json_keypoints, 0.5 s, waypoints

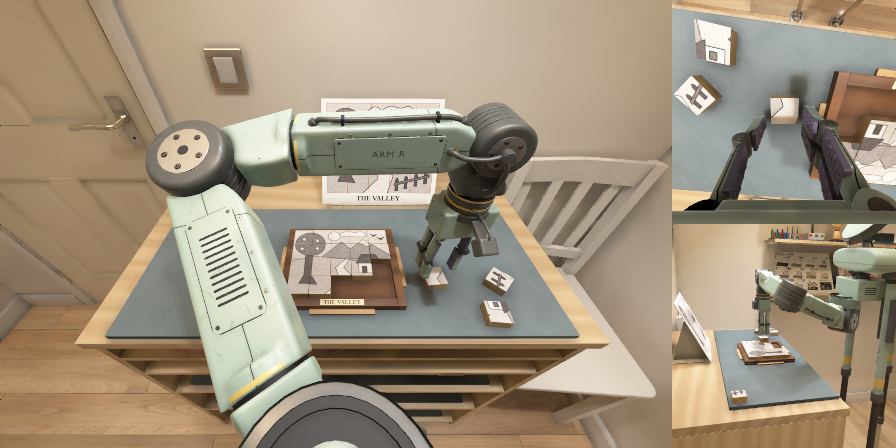R 538 -194 68, 0 0 -100, -11 99 0, 46. Base. Head 0 45. Camera 238 0 467, 71 0 -70, 0 -100 0
{"arm": {"points": [538.4, -193.5, 188.2, 541.9, -226.4, 68.2, 534.7, -160.7, 68.2]}, "base": [0.0, 0.0, 0.000], "head": [-0.001, 0.781]}

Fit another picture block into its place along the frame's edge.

{"arm": {"points": [538.1, -194.3, 162.2, 541.1, -218.9, 42.1, 535.6, -168.1, 42.4]}, "base": [-0.1, -0.3, 0.000], "head": [-0.002, 0.783]}
